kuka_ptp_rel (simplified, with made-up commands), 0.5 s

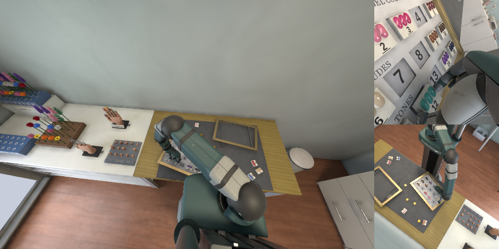R joints -51 76 80 65 150, 302 306 42, -32 9 -94, -26 -97 0, 25, tips 16 19 124, 15 74 125, 7 45 62. Torso joints 807. Base. Camera 11 181 967, 56 6 -83, 11 -99 0

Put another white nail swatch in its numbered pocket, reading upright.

PTP_REL {A1 0.25, A2 1.78, A3 -2.23, A4 1.43, A5 -2.95}
GRIP(9.9)
